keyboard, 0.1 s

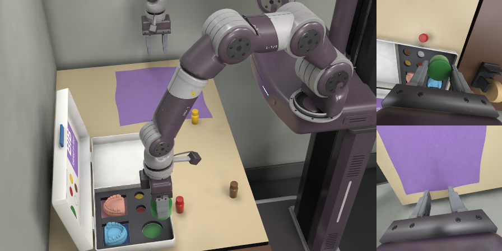R -107 976 1483, -1 100 0, -99 -1 -14, 44. L -64 979 797, 1 100 0, 16 0 -99, 53. Base. Camera 1088, 0 67 74, 100 0 0

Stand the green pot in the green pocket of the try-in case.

L> a7 f12 s3 x4
